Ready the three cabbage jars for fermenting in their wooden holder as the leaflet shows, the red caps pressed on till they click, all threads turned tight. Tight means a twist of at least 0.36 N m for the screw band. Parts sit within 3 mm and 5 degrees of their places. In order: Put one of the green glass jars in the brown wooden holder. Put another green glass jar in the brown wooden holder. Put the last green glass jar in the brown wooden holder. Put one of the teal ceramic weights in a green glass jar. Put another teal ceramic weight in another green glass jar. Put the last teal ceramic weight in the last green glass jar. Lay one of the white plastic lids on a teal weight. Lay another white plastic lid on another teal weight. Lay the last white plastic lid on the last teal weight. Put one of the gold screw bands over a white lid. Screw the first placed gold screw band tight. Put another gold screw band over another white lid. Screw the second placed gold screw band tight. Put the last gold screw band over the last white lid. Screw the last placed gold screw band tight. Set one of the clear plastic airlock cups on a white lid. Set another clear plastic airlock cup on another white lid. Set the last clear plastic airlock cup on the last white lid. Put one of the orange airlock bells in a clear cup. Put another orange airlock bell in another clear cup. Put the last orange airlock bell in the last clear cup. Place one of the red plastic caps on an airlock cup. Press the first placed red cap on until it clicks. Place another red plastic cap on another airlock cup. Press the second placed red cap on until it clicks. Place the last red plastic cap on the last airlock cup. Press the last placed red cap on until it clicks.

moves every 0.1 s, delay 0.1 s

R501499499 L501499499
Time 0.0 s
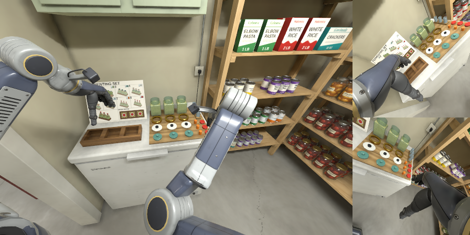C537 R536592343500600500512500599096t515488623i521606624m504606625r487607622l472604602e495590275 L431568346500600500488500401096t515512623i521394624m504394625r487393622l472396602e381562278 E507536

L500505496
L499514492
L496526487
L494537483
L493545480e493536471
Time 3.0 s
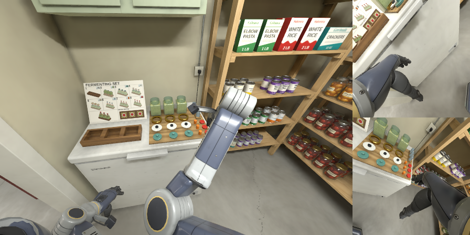C537 R536592343500600500512500599096t515488623i521606624m504606625r487607622l472604602e495590275 L429672302500600500488500401096t515512623i521394624m504394625r487393622l472396602e486631238 E507536

L510548479e517488498
L510547479e511491499
L510547479e507494500
L510547478e503497500
L510547478e499501500
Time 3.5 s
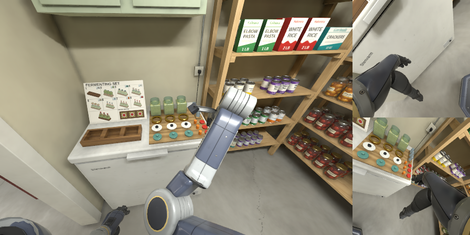C537 R536592343500600500512500599096t515488623i521606624m504606625r487607622l472604602e495590275 L434699290500600500488500401096t515512623i521394624m504394625r487393622l472396602e494625237 E507536

L510547479e496504501
L510547479e492506501
L510547479e489507501
L510547478e486509503
L510547478e484511504
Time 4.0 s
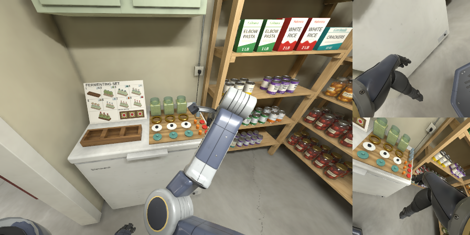C537 R536593343500600500512500599096t515488623i521606624m504606625r487607622l472604602e495590275 L440726279500600500488500401096t515512623i521394624m504394625r487393622l472396602e491627238 E507536

L510546479e480513504
L509540482e479512504
L507529487e483509504
L504518492e489506503
L502508496
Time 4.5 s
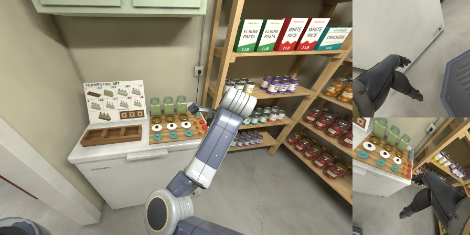C537 R536593343500600500512500599096t515488623i521606624m504606625r487607622l472604602e495590275 L444747269500600500488500401096t515512623i521394624m504394625r487393622l472396602e481634240 E507536

hold
hold
L501499499500501500500
hold
R501498499 L500498500
R501492499e500493500 L500492500e500492501
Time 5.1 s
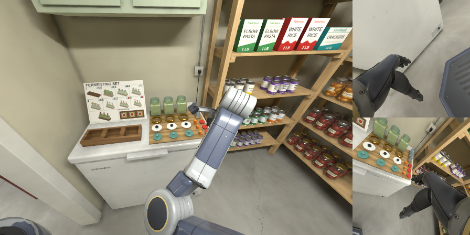C537 R536592343500600500512500599096t515488623i521606624m504606625r487607622l472604602e495590275 L444748269500600500487500401096t515512623i521394624m504394625r487393622l472396602e480634240 E507536

R500484499e500484500 L501484500e500483501
R500477499e500478500 L501478499e501478500
R500475498e500477501 L500475499e503478499
R501477499e500478501 L500476499e503479499
R501482499e500482500 L500482500e498481500
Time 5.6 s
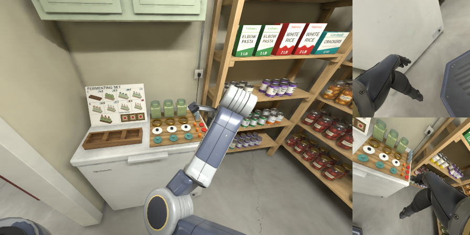C537 R536591343500600500512500599096t515488623i521606624m504606625r487607622l472604602e495589275 L444747269500600500487500401096t515512623i521394624m504394625r487393622l472396602e481634240 E507536

R501490499e500489498 L500491500e495488501
hold
R500500499
hold
hold
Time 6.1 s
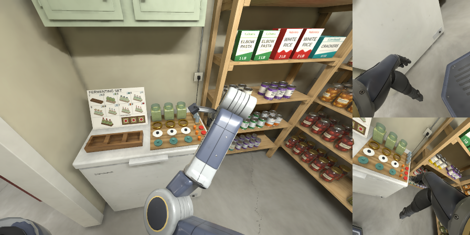C537 R536593344500600500512500599096t515488623i521606624m504606625r487607622l472604602e495590275 L444748269500600500487500401096t515512623i521394624m504394625r487393622l472396602e480634240 E507536

hold
R500498499
R501496501502499500500
R502492504503499499500e505502505
R502488507505498499500e508503508
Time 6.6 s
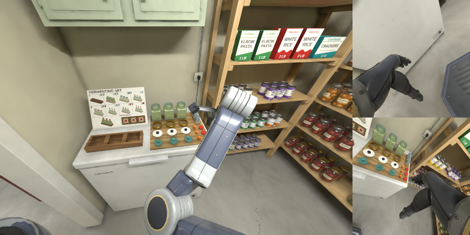C537 R536591344500600502511498599096t515488623i521606624m504606625r487607622l472604602e495589275 L444748269500600500487500401096t515512623i521394624m504394625r487393622l472396602e480634240 E507537

R502484510506497498500e509503510
R503480512508496497500e512504513
R503476514509495496500e515504515
R502474515510494495500e518505516
R501472515511493495500e522506518
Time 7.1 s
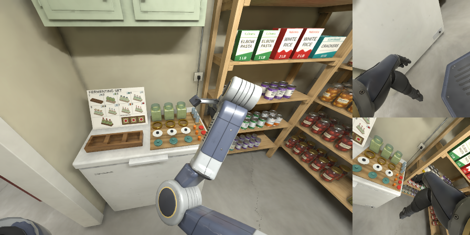C537 R537581352506599515503485599096t515488623i521606624m504606625r487607622l472604602e501591281 L444748269500600500487500401096t515512623i521394624m504394625r487393622l472396602e480634240 E507537

R501471515511493494500e525506519
R504468516513494495500e529507520
R508466515517497500500e536509521
R511464513519499504500e541511520
R511464510519499506500e545511517
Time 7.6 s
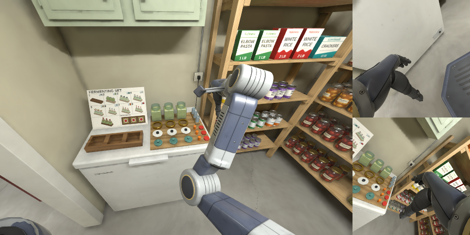C537 R539563362510591541493460591096t515488623i521606624m504606625r487607622l472604602e516595292 L444748269500600500487500401096t515512623i521394624m504394625r487393622l472396602e480634240 E507536

R506468505517497507500e548512514
R501474502515494507500e550513510
R497481499513492507500e552513506
R497488495509492505500e553510502
R504495492e554505500
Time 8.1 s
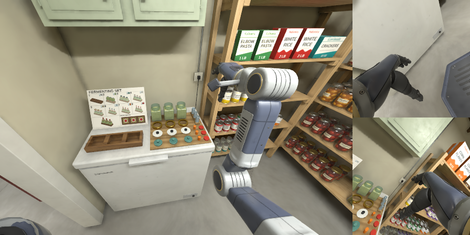C537 R540548365495576565491435576096t515488623i521606624m504606625r487607622l472604602e542601299 L444748269500600500487500401096t515512623i521394624m504394625r487393622l472396602e480634240 E507537

R512501491501500499500e554500498
R517508491498502498500e554499494
R518515492495502498500e553497490
R519521492493502497500e553496485
R520527491491503498500e550496481
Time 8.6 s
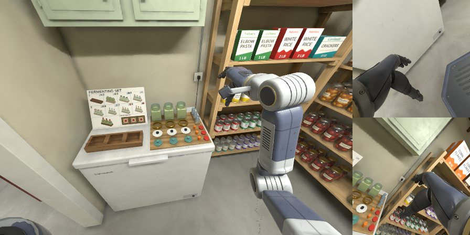C537 R547553361498578562490438578096t515488623i521606624m504606625r487607622l472604602e572601296 L444748269500600500487500401096t515512623i521394624m504394625r487393622l472396602e479634240 E507536

R521532489489504499500e546496478
R522537488487505499500e542496476
R523539486486505499500e540495473
R524540484486506500500e536496471
R524540482486507502500e532496470
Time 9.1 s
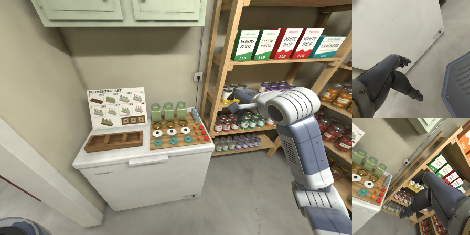C537 R560574354505590543496457590096t515488623i521606624m504606625r487607622l472604602e597600283 L444748269500600500487500401096t515512623i521394624m504394625r487393622l472396602e479634240 E507536

R523539481486507502500e527496471
R522537479486507502500e523496472
R520535478487507503500e520496473
R518532479488507503500e517496475
R515528480489506503500e514496477
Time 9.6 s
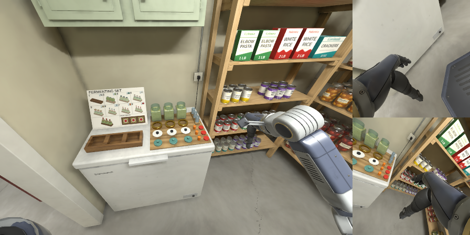C537 R572595343504598518511482598096t515488623i521606624m504606625r487607622l472604602e611598267 L444748269500600500487500401096t515512623i521394624m504394625r487393622l472396602e479634240 E507536

R513523481490506503500e511496480
R510519483492505502500e508497484
R507515486494504501500e506498487
R505511489495503501500e504498491
R503506493497502501500e503499494
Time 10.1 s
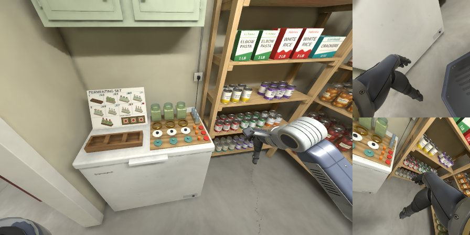C537 R579607333501600502521498598096t515488623i521606624m504606625r487607622l472604602e617597256 L444748269500600500487500401096t515512623i521394624m504394625r487393622l472396602e479634241 E507536

R501502496
hold
hold
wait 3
R498499499
hold
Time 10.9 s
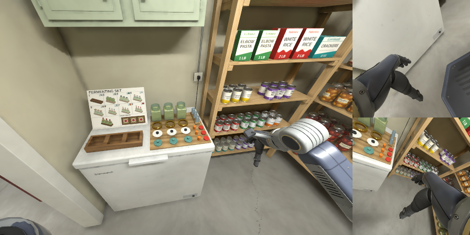C537 R579608332500600500522500597096t515488623i521606624m504606625r487607622l472604602e617597255 L444748269500600500487500401096t515512623i521394624m504394625r487393622l472396602e479634241 E507536

hold
hold
B502502502
B508507506
R498499500 B517513512
R496499502499500500500 B525520518
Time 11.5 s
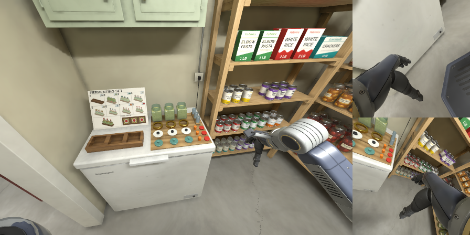C537 R579608333500600501522499597096t515488623i521606624m504606625r487607622l472604602e616597256 L443748270499600501487500401096t515512623i521394624m504394625r487393622l472396602e478634242 E507537

B532527524
B538532529
B543536533
B546540536
B549542538
